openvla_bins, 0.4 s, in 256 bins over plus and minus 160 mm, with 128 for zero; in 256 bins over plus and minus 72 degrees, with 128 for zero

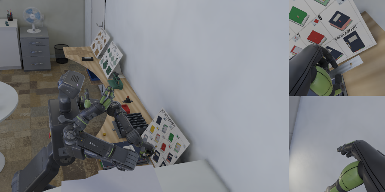R -206 -27 1220, 10 -89 44, 93 -7 -35, 96, tips 15 -12 123, 21 106 124, 4 106 125, -13 107 122, -28 104 102. L 12 399 1770, -10 86 50, -89 15 -44, 7, tips 18 -31 107, 18 -62 108, 6 -45 64, -10 -41 58, -22 -41 52. Base. Camera 2117, 10 -86 -50

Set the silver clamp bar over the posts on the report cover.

128 128 128 128 128 128 255 128 128 128 128 128 128 128 128 128 128 128 128 128 128 128 84 101 164 132 94 108 0 128 128 128 128 128 128 128 128 128 128 128 128 128 128 128 128 128 128
